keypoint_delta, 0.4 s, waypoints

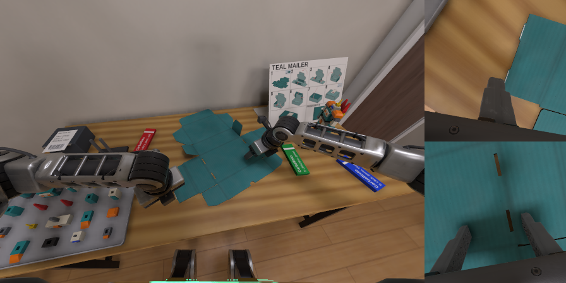R 178 480 366, -18 94 29, 86 1 51, 70. L -143 442 173, -12 98 15, 81 1 58, 0. Base. Head 0 48. Camera 1262, 0 74 67, 100 0 0

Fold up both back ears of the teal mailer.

R484506487500501498499501499 L475500537494496514494496515 B500500500
